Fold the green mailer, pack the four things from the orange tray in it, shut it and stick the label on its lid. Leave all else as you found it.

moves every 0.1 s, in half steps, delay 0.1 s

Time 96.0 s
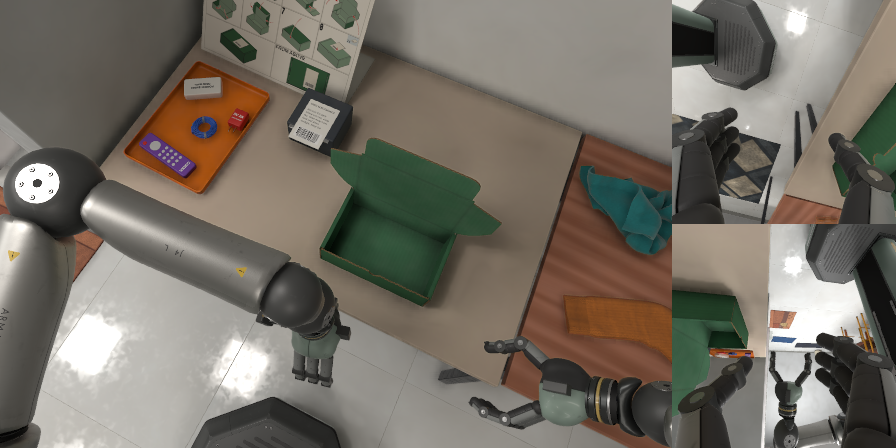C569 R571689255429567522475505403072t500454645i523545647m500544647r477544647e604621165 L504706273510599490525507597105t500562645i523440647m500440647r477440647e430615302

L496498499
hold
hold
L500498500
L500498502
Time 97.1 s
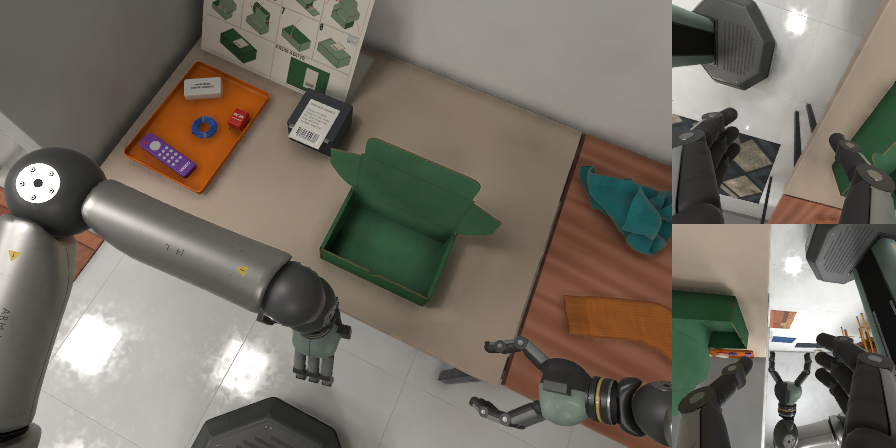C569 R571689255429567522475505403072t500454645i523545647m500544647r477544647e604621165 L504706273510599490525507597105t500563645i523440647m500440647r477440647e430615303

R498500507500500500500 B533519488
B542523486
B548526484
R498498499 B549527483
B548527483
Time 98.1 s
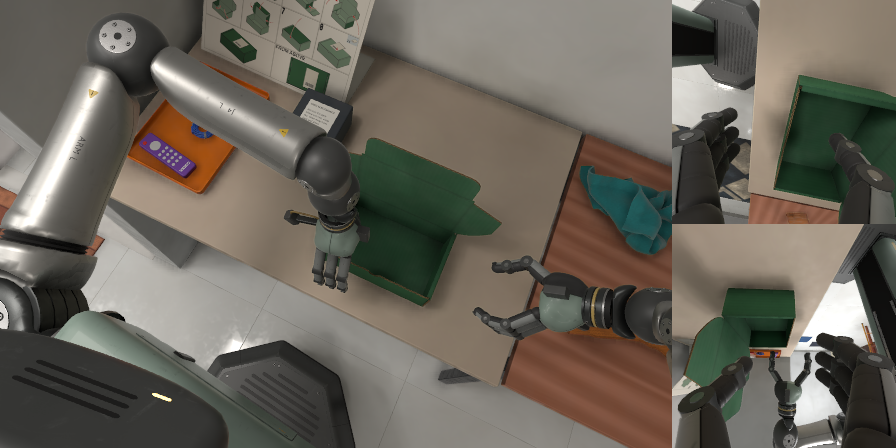C569 R578690291431567529465505406072t500454645i523545647m500544647r477544647e602621196 L513706315509599489535507594105t500563645i523440647m500440647r477440647e442615351

hold
hold
hold
hold
hold
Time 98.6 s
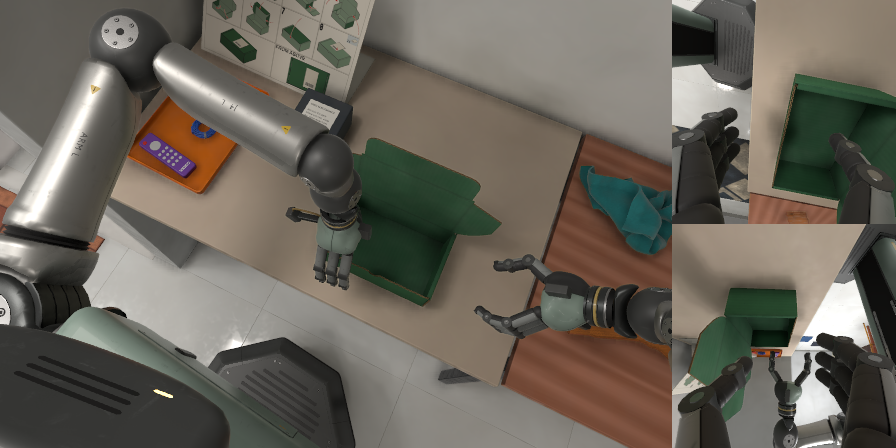C569 R578689290431566529465505406072t500454645i523545647m500544647r477544647e602621198 L514706315509599490535507593105t500563645i523440647m500440647r477440647e443615352

hold
hold
R501488515515502499500t500501500i500499500r500499500 L514536491
R506480534528504496500 L529576487
R508478542535506496500t500503500m500498500r500498500 L536594487500498500500
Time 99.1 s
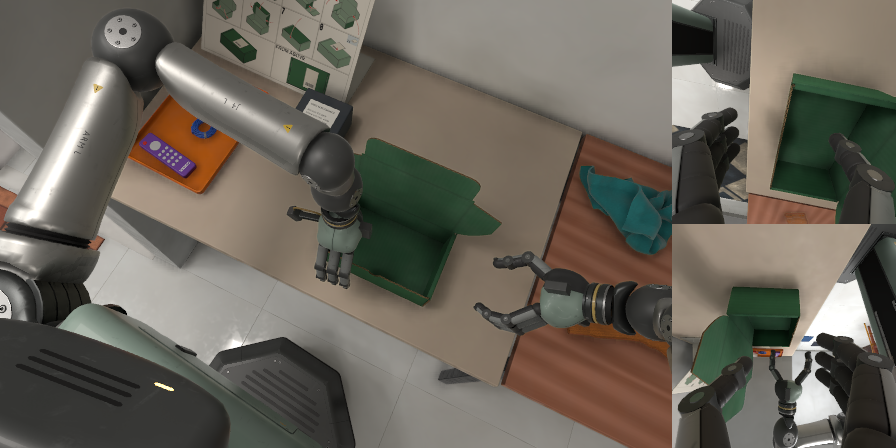C569 R579688293432565532465509407072t500454645i523545647m500544647r477544647e602622197 L515709316509599489535507593105t500563645i523440647m500440647r477440647e445617352

R508478542535508496500t500501500i500499500m500499500 L535586490
R506476540535508496500t500502500i500499500m500499500 L520566491
R505474538535506496500t500506500i500496500m500497500r500497500 L505548496
R506474540535506496500t500501500i500500499m500499500r500499500 L499540498
R507476542535506496500t500504500i500498500m500497500r500497500 L497536499
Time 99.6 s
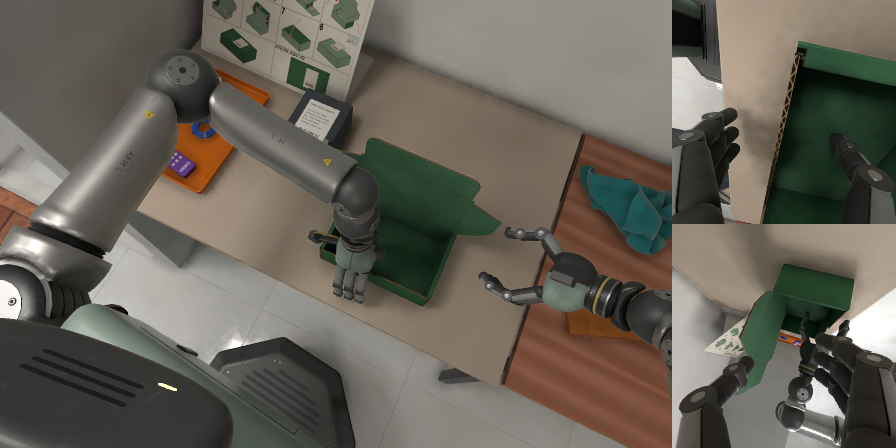C569 R581683305436554555461539417068t500457645i523543647m500542647r477542647e601627190 L522730313509599489534507594105t500563645i523440647m500440647r477440647e454630350

R508478542535506498500t500499500m500500499r500500501 L496532499
R509482543534506499500m500499500r500499500 Lt500499500
R500482549533508497500
R483482553531506497500
R456488550523504498500r500501500
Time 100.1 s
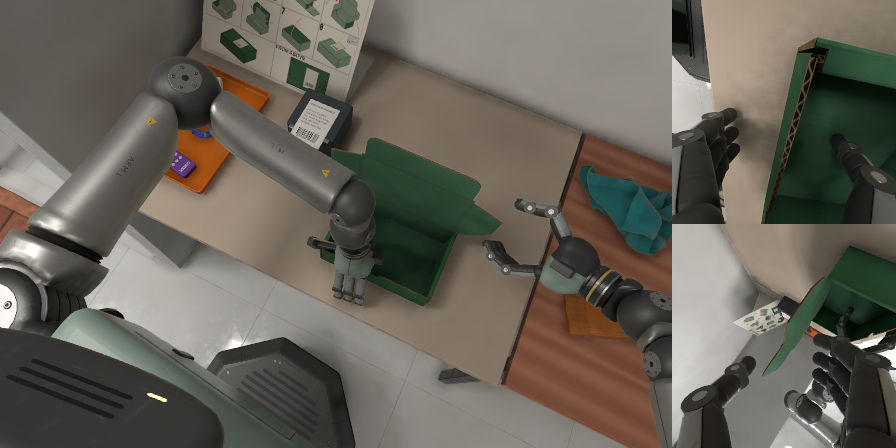C569 R583676316441535573458564435065t500458645i523541647m500541646r477541647e601631190 L522732313511599495534501594105t500563644i523440647m500440647r477440647e455632349

R434494547512502498500r500501500 L496522499t500499502
R422496543506500498500e505500532
R422500538508498497500m500501500e504498535
R450508522526494491500 Le499514503
R482516502547486483500 Lt500499502
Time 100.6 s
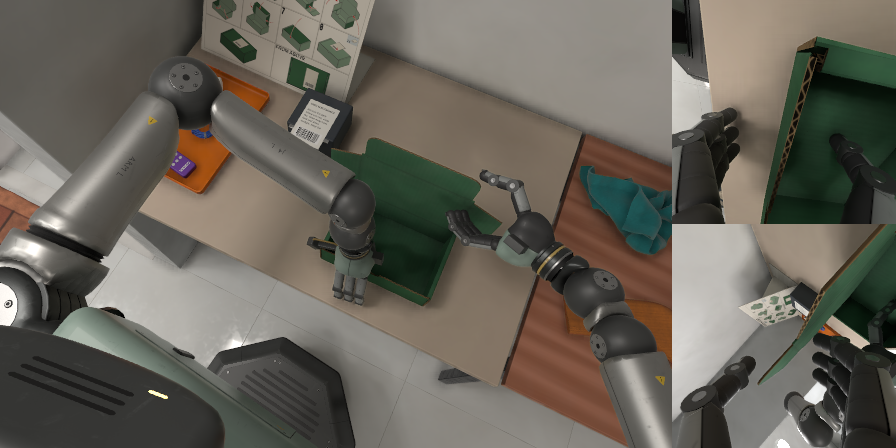C569 R566675328442527577459573445065t500458645i523541647m500541647r477541647e603633198 L522732313512599496533500594105t500563644i523439647m500440647r477440647e456632349

R498516488555482481500
R496514482556478478500
R493516479555474474500
R493520479554472472500e499526534
R495528485551472471500e498526547
